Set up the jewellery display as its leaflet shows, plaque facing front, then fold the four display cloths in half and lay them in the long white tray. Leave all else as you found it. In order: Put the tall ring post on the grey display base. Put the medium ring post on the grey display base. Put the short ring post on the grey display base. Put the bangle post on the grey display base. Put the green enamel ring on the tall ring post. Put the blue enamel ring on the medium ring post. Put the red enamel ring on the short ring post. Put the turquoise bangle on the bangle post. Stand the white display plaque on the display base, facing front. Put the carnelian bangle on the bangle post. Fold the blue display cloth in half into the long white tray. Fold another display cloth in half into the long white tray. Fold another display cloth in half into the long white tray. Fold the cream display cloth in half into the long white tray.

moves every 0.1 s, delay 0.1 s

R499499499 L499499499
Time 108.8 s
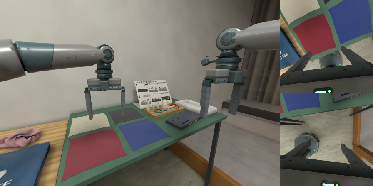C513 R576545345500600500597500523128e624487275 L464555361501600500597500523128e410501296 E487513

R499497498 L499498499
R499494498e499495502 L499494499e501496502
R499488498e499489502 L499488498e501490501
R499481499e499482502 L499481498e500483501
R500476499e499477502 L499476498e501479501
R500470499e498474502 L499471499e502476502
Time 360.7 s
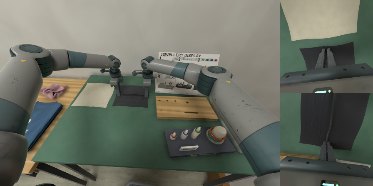C543 R512642393500600500506500600003e572562332 L460642395500600500506500600009e403545339 E507543

hold
L500502498500500500497
hold
hold
L500502498500500500504
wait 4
R501497499 L500497498
R501491499 L500491498
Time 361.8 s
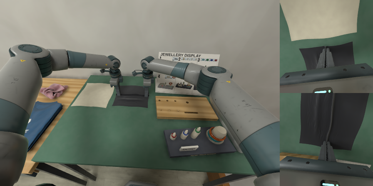C543 R512642392500600500506500600003e572562332 L460642395500600501506499600003e402545339 E507543

R501480499 L500481498e502490500
R501470498 L501470498e502483499
R501464498 L501463498
R501462498e499479501 L501461497
R501463499e497478500 L501462498e500490499
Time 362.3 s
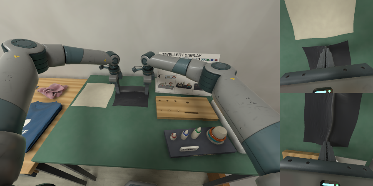C543 R512634392500600500506500600003e573557332 L460634394500600501506499600003e402539337 E507543

R501462499 L501462499e502484498
R501463499 L501463499
R501462498 L500462499
R501462499 L501462498
R501462498 L500462498500500501500
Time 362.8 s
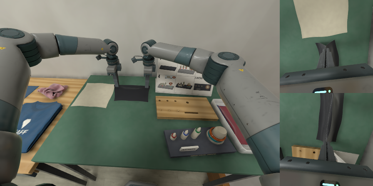C543 R512616392500600500506500600003e573546332 L460617394500600500506500600003e400530335 E507543

R501462499 L501462499
R501462499 L501462499
R502463499e494480497 L501462499
R501463498 L501462499
R501463498 L501462498
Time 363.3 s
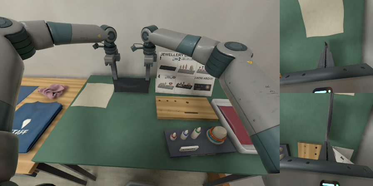C543 R513601392500600500506500600003e572537331 L460601394500600500506500600003e401523333 E507543

R501464498 L501464498e507484497
R501470498 L501471499e508486498
R501478498 L501478499
L501488499
hold
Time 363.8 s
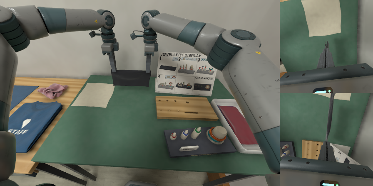C543 R513588392500600500506500600003e570532330 L460588394500600500506500600003e402517332 E507543

hold
R501499499
hold
hold
R501499498
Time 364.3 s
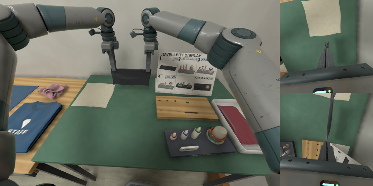C543 R513587392500600500506500600003e570531330 L460587394500600500506500600003e402517331 E507543

hold
hold
hold
hold
hold
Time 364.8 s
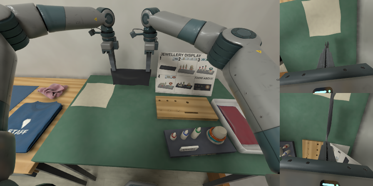C543 R513587392500600500506500600003e570531330 L460587394500600500506500600003e402517331 E507543

hold
hold
hold
B500500499
B500500493
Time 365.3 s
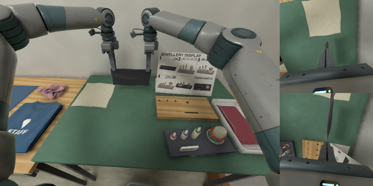C543 R513587392500600500506500600003e570531330 L460587394500600500506500600003e402517331 E507543

L501498498 B500500484
B500500473
B500500462
B500500452
B501499443
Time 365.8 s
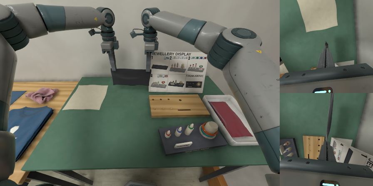C543 R513587392500600500506500600003e569531331 L461587394500600500506500600003e401517330 E507543

B501499435
B501500429
L501499499 B500500423
B500500419
B500499416
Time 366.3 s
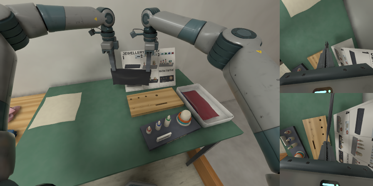C543 R513587392500600500506500600003e567531331 L461587394500600500506500600003e399516328 E507543

B500499415
B501499415
B501500417
B500500421
B500500425
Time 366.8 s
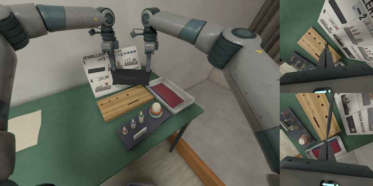C543 R513587392500600500506500600003e567531331 L460587394500600500506500600003e399516328 E507543

B500499431
B501500438
B500500446
B500500455
B500499465
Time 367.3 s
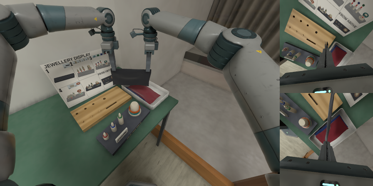C543 R512587392500600500506500600003e568531331 L460587394500600500506500600003e400516330 E507543

B500500476
B500500487
hold
hold
hold
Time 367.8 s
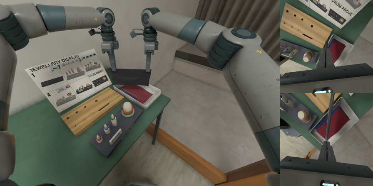C543 R512587392500600500506500600003e570531330 L460587394500600500506500600003e402516331 E507543

hold
hold
hold
hold
hold
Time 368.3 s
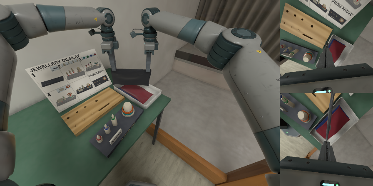C543 R513587392500600500506500600003e570531330 L460587394500600500506500600003e402517331 E507543

hold
hold
hold
hold
hold
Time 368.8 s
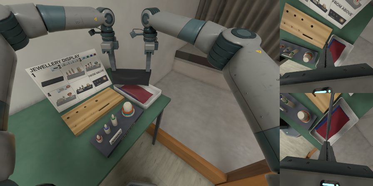C543 R513587392500600500506500600003e570531330 L460587394500600500506500600003e402517331 E507543

hold
hold
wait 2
R502499499501502500500 L502499502501502500500
R504498499502504499500 L504499506502504500500
R507498500503507499500 L508499513503507499500
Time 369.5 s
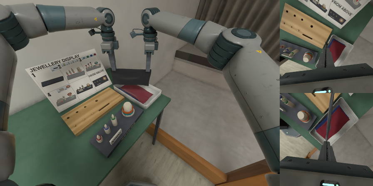C543 R513587392500600501508499600003e571531330 L461587395500600501508499600003e403517332 E507543

R509497500505510498500 L511499520505510499500
R510497501505513498500 L513499524506513498500
R510497501506514498500 L515498526507514498500
R510497501506514498500 L515498526507514498500
R509497501506514498500 L515498526507514498500
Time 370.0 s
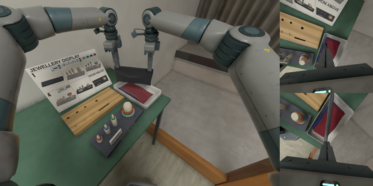C543 R516586393503600507523492597003e574529329 L465587404503600507523492597003e406519334 E507543

R509498501506514498500 L516498526506514498500
R509498502506514498500 L517498526506514498500
R508499502506514498500 L517498526507514498500
R507499502506514498500 L518498526507514498500
R506501502506514498500e499497499 L517498524507514498500
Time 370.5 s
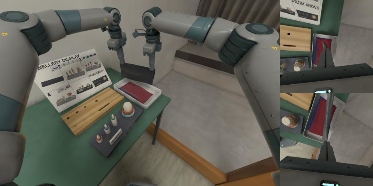C543 R519586395509598516544482588003e577528328 L472587417509598516544482588003e415523338 E507543

R506502502506513498500e499497499 L518499523506513498500
R507503505506511497500 L518502523506511498500
R509505507506509497500 L518505522506509497500
R510508510505508496500 L518508523506508497500
R511511511505507496500 L518510522506507496500
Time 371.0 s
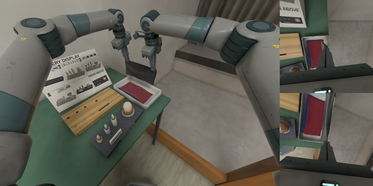C543 R522588397515596522556473578003e577526328 L479588427515597521556474579003e421527341 E507543

R510513509505507496500 L517513519506507496500
R509514507505506497500 L514514515505506497500
R506516504 L510516510504504498500
R505517503 L506516506
R503518501 L503518502
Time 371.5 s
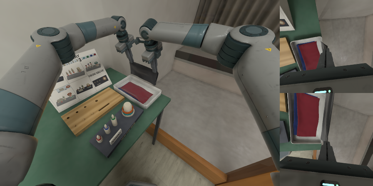C543 R526595401522594526561466572003e576530329 L485595435522594526561466571003e427534343 E507543

R502518500 L501518500
R501518499 L501518499
R501518498 L500518498
R501518498e498509502 L500518498
R501518498e497511503 L500517498
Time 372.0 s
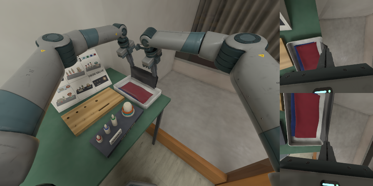C543 R526602402522594526561466572003e577534329 L486603435522594526561466571003e426538344 E507543

R500516499e497510502 L500516498
R500514499 L500514498
hold
R501504498 L500503498
hold
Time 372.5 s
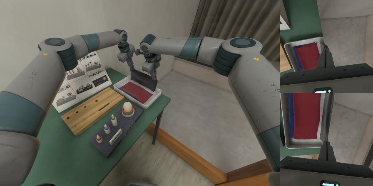C543 R526609402522594526561466572003e577537330 L486609435522594526561466571003e426541344 E507543

R501499498
hold
hold
hold
hold
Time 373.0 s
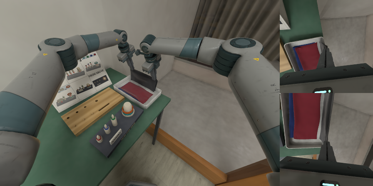C543 R526609402522594526561466572003e577537330 L486609435522594526561466571003e425541344 E507543

hold
hold
R500502497 L500502498
R499506496 L498506496
R496509493 L496509493
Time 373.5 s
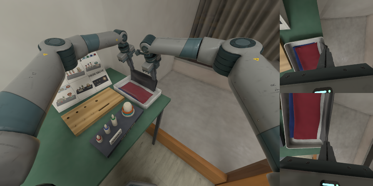C543 R526610401522594526561466572003e577538330 L486610435522594526561466571003e425542344 E507543

R494510491 L493509490e492503500
R492509488 L492509489499500500500e492503499
R492509488499500500500 L491509488e491503499
R492509488499500501500 L492509488499500501500
R493510488 L492509488
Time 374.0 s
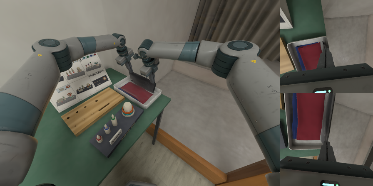C543 R523614398522594525561467572003e577539330 L483614431522594525561466572003e420542344 E507543

R493510488 L492509488
R493509488499501501500 L492508488499500501500
R492509487 L491509488
R492509488 L491509488
R492509488499500501500 L491509488499500501500
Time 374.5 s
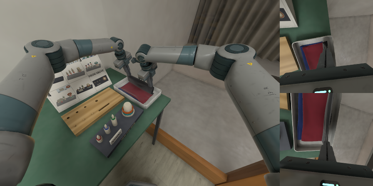C543 R519618393520595524562468572003e576542331 L479619427521595524561468572003e415542342 E507543

R492509488 L491508488
R492509487 L492508488
R492509487499500501500 L492509488499501501500
R492509487 L492509488
R492509488e495505501 L492509488499500501500
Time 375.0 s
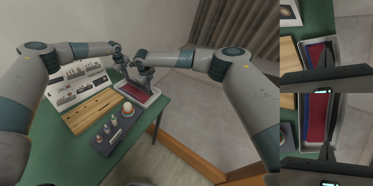C543 R515623388519595523562470572003e576545331 L475623422520595523562470572003e408544340 E507543

R492509488499500501500e495505501 L492509488499500501500
R492509488e495505501 L492509488
R492509488498500501500 L491509488499500501500
R493510488 L492509488499500501500
R493510488498500501500 L492509489499500502500
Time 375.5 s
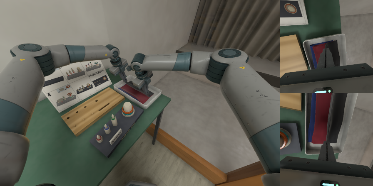C543 R511628384518596521562472573003e574547332 L471628417519596522562471573003e404545339 E507543

R493510488 L492509489
R493509489499500501500 L492509489499500501500
R493509489499500501500 L492510489499500501500
R494509489 L493509490
R494508490 L494508491
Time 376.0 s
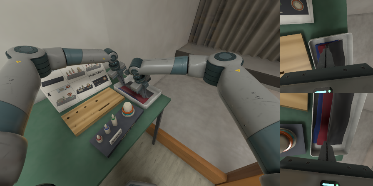C543 R508632380517596520563474573003e573549332 L468632413517596520563473573003e401546338 E507543

R496508491 L495507492
R496507492 L495506492
R496507493 L495506493
R497505494 L496505493
R498503495
